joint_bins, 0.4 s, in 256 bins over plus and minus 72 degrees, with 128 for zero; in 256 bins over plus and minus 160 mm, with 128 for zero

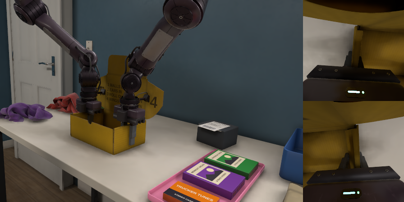R joints 50 12 -101 67 -56 -28 140, 376 -25 30, 0 1 -100, 0 -100 -1, 28. L joints 47 39 -97 78 -47 -25 122, 379 205 17, 1 1 -100, 0 -100 -1, 9. Torso joints 946. Base. Camera -200 -568 330, 78 60 -19, 62 -78 6

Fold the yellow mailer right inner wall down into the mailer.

128 132 128 132 128 128 128 0 128 128 128 128 128 128 128 18 128 128 128 128
